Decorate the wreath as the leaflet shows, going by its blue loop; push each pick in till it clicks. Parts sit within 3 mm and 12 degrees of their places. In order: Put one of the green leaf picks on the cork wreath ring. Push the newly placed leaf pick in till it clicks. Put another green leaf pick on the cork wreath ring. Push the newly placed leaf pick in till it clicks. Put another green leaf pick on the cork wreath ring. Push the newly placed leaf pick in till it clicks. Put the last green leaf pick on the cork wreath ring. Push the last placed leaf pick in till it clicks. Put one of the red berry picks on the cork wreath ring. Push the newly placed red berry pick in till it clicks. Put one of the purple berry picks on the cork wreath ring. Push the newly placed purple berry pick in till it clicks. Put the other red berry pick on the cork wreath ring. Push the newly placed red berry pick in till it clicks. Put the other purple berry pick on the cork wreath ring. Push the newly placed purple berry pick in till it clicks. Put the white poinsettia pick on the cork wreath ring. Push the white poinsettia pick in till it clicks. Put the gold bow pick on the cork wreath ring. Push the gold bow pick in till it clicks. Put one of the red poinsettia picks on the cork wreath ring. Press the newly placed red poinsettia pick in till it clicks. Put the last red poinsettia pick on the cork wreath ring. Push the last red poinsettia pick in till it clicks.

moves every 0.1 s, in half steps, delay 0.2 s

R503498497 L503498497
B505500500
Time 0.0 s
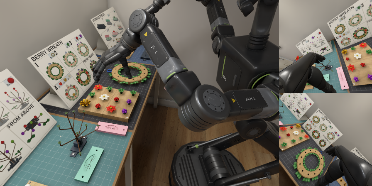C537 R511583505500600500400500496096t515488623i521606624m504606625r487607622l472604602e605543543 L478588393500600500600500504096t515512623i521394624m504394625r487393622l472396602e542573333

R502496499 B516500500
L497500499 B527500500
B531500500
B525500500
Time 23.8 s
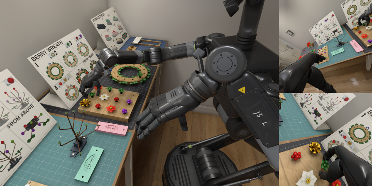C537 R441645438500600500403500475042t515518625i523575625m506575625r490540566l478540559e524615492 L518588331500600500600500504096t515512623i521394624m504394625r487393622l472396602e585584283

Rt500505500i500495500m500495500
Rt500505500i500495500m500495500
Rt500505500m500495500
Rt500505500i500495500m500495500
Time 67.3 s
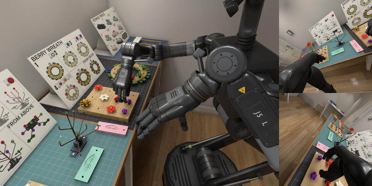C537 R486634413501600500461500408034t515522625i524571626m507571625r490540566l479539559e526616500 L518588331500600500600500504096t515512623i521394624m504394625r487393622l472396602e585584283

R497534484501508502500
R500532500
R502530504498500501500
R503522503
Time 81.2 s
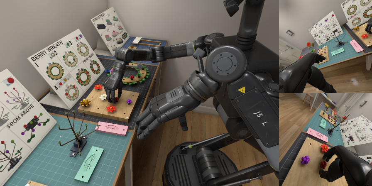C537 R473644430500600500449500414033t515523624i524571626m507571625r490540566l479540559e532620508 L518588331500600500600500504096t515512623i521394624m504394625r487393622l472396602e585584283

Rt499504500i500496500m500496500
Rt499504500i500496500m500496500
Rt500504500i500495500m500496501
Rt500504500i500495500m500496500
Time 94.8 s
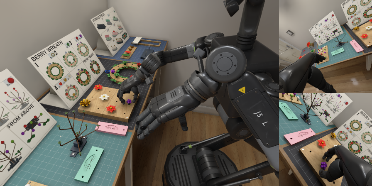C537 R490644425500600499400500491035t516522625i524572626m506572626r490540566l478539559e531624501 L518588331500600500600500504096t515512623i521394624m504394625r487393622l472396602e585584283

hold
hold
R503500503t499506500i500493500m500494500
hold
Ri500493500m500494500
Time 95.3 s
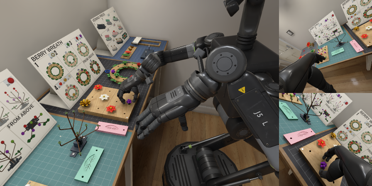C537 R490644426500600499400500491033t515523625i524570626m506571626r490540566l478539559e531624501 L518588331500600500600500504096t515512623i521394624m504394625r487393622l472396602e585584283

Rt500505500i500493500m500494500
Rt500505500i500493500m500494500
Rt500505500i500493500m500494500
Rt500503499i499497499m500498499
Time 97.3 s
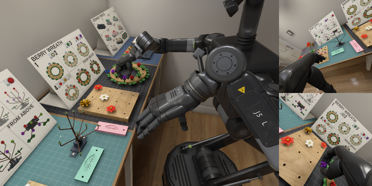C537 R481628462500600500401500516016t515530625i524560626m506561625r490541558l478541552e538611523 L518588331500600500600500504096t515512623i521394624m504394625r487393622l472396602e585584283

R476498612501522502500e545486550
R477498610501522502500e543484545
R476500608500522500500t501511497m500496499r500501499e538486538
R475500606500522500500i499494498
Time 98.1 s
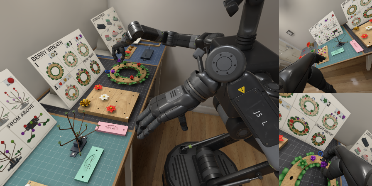C537 R470628509500600500412500548015t514531624i524560626m506562626r490543556l478542551e554606540 L518588331500600500600500504096t515512623i521394624m504394625r487393622l472396602e585584283

R489530557503512501500
R494528531503506501500
R498514512
Ri499495499
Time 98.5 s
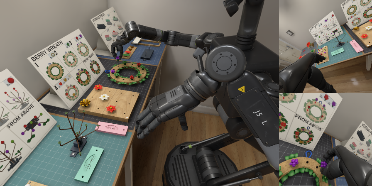C537 R467634523500600500417500556016t515530624i524560626m506561626r490543556l478542551e556607542 L518588331500600500600500504096t515512623i521394624m504394625r487393622l472396602e585584283

hold
hold
hold
R502498499
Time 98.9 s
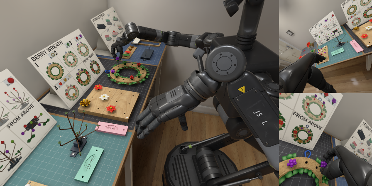C537 R467634523500600500417500556016t515530624i525560626m506561626r490543556l478542551e557607542 L518588331500600500600500504096t515512623i521394624m504394625r487393622l472396602e585584283

R501498497
hold
R503496497
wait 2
R503514501
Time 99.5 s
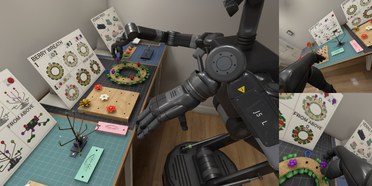C537 R467634522500600500417500556016t515530624i525560626m506561626r490543556l478542551e557607542 L518588331500600500600500504096t515512623i521394624m504394625r487393622l472396602e585584283

R503528501
R502528499
R502520499
R502520499
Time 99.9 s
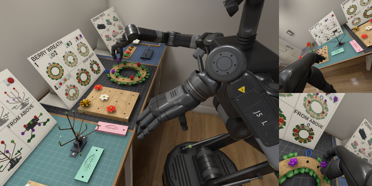C537 R467638523500600500417500556016t515530624i525560626m506561626r490543556l478542551e557609542 L518588331500600500600500504096t515512623i521394624m504394625r487393622l472396602e585584283

R503522501
R503514501
hold
hold
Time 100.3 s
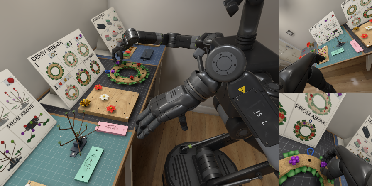C537 R467643522500600500417500556016t515530624i525560626m506561626r490543556l478542551e558610542 L518588331500600500600500504096t515512623i521394624m504394625r487393622l472396602e585584283

Rt501507499i499495499m500498499
Rt500502500i500498500m500499500
Rt500499500i500501500m500501500
Ri500502500m500501500
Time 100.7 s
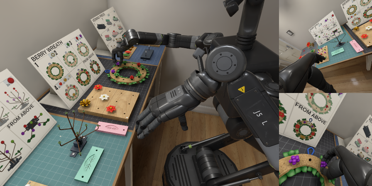C537 R467643522500600500417500556016t515530625i525560626m506561626r490543556l478542551e558610542 L518588331500600500600500504096t515512623i521394624m504394625r487393622l472396602e585584283

Rt500498500i500503500m500502500
Rt500498500i500503500m500503500
Rt500494499i499507499m500507499r500499501l500499501
Rt500493499i499509499m500508499r500498504l500498504
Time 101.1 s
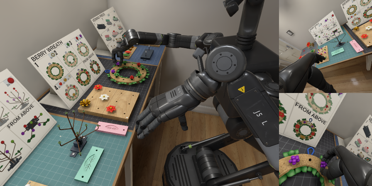C537 R467643522500600500417500556020t515528625i525563626m506563626r490543556l478542551e558610542 L518588331500600500600500504096t515512623i521394624m504394625r487393622l472396602e585584283

Rt500496500m500506500l500499503
Ri500503500r500499507l501498503
R502496499l501499504
R502486499r500500504l501499504
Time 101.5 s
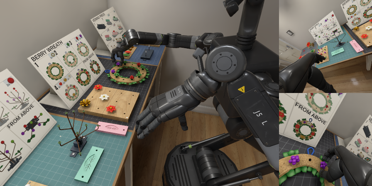C537 R467643522500600500417500556034t515522624i524572625m506571625r490541560l478540554e558610542 L518588331500600500600500504096t515512623i521394624m504394625r487393622l472396602e585584283

R502474499r500500502
R497470503r500500502l500500502
R492474508
R483484511
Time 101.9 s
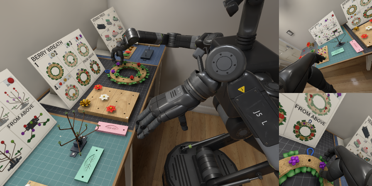C537 R467640522500600500417500556034t515522625i524571626m506571626r490540565l479539558e557609542 L518588331500600500600500504096t515512623i521394624m504394625r487393622l472396602e585584283

R477494516
R481500512
R491506508
R497512503
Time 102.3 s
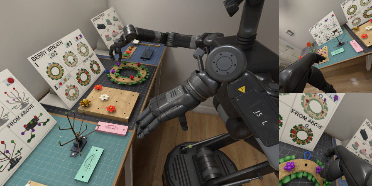C537 R463638525500600500417500556034t515522625i524571626m506571626r490541566l479539559e555609540 L518588331500600500600500504096t515512623i521394624m504394625r487393622l472396602e585584283

R503520501
R502526499
R503538501
R503540501t501499500
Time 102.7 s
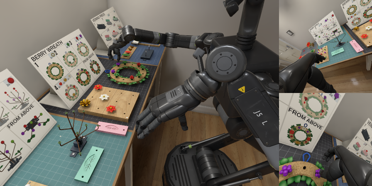C537 R462639526499600500417500556033t514523624i524571626m506571626r490541566l479539559e555609540 L518588331500600500600500504096t515512623i521394624m504394625r487393622l472396602e585584283

Rt502498501
hold
Rt503496502
R500532504
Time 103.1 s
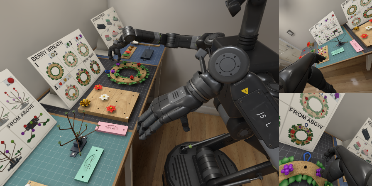C537 R462640525499600499417500556032t513525623i524571626m506571626r490541566l479539559e555610540 L519588331500600500600500504096t515512623i521394624m504394625r487393622l472396602e585584283

R501514502t503496502
R501496502t503496502
R500482500t503495502
R502472499t502495501
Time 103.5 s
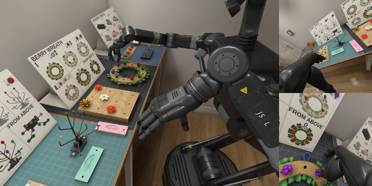C537 R462640526501600499417501556032t515524624i524571626m506571626r490541566l479539559e554610539 L518588331500600500600500504096t515512623i521394624m504394625r487393622l472396602e585585283

R504476498t499500500
R504488500t498502499
hold
Rt499502499
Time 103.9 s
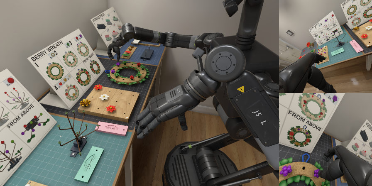C537 R462636526500600500417500556036t516520625i524571626m506571626r490541566l479539559e554608540 L518588331500600500600500504096t515512623i521394624m504394625r487393622l472396602e585584283

hold
hold
Rt500499500i500502500m500499499
Rt499492502i498510502m499491494
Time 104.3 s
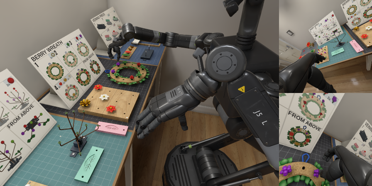C537 R462636526500600500417500556034t515522624i524571626m506571626r490541566l479539559e554608540 L518588331500600500600500504096t515512623i521394624m504394625r487393622l472396602e585584283

Rt500480502i496523502m499480479
Rt500471499i494529499m500474461
Rt501474497i494523496m501482457
Ri494512496m501493472
Ri497505498m501499490
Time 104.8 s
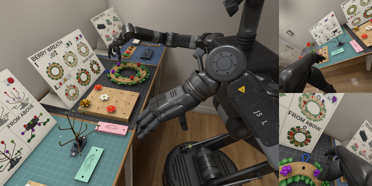C537 R462636526500600500417500556057t515500626i519598627m505546595r490541566l479539559e554608540 L518588331500600500600500504096t515512623i521394624m504394625r487393622l472396602e585584283

Rm500500496
Rm500500498
hold
R501492491t500504501i500494501
R500482474498498501500t500510501i500489501
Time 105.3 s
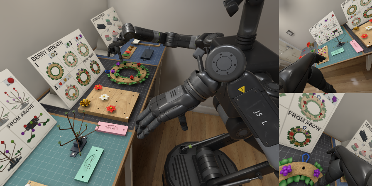C537 R462636526500600500417500556070t516488623i515604624m506543575r490541566l479539559e554608540 L518588331500600500600500504096t515512623i521394624m504394625r487393622l472396602e585584283

R500478448500494500500t500512501i500488501
R499484420500492500500t500513500
R497490399500488500500t499511500i499492499e463504468
R495494396500488500500t499512500i499490500e461504464
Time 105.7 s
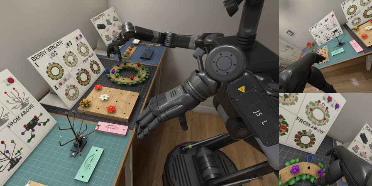C537 R461633515500600500415500553051t516501625i515591626m506543575r490541566l479539559e550609536 L518588331500600500600500504096t515512623i521394624m504394625r487393622l472396602e585584283

R497496395500488500500t500511500i500489500e459506459
R496498393500488500500t500504500i500495500e458508453
R495498396500488500500t500503500i500496500e459508450
R496498393500488500500t500499500e458506446
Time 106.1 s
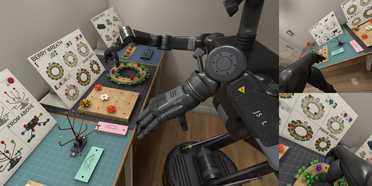C537 R460632492500600500411500545033t515513625i515580626m506543575r490541566l479539559e541610527 L518588331500600500600500504096t515512623i521394624m504394625r487393622l472396602e585584283

R496498393498488501500t500504499i501493499m500500498r500500499l500500499
R497498395500488500500t500502500i500499500m500500499r500499500l501500500
R496498393500488500500i500501500m500500501
R495498396500488500500m500500501l500500501
